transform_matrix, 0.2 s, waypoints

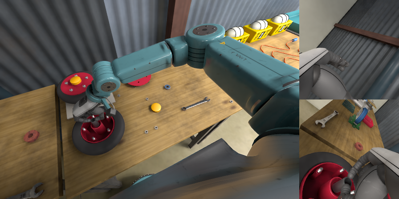R 424 75 98, -1 -1 -100, 26 97 -1, 7, tips 18 31 107, 18 61 108, 7 45 63. L 434 438 631, 100 -9 2, -8 -96 -26, 96, tips 15 12 123, 21 -106 124, 4 -106 125. Base. Head -25 54. Camera 134 -31 535, 53 -25 -81, -42 -91 0
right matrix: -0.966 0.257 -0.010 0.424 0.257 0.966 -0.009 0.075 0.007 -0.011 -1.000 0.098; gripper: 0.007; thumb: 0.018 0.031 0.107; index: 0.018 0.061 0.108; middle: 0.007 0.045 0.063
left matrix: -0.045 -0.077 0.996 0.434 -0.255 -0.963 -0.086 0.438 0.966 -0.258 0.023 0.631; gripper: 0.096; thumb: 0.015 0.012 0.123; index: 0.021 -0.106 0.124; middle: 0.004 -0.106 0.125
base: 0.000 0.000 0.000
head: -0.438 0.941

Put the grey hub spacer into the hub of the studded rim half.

right matrix: -0.966 0.257 -0.010 0.424 0.257 0.966 -0.009 0.075 0.007 -0.011 -1.000 0.087; gripper: 0.000; thumb: 0.018 0.039 0.103; index: 0.020 0.050 0.103
